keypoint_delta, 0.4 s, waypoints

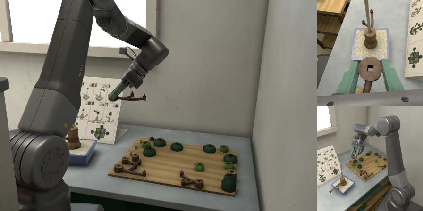R -161 290 1078, -69 73 -2, -3 0 100, 37. Base. Camera 555, 1 29 96, 100 -2 0

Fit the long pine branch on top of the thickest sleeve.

R367437501504501496499502486 B500500500
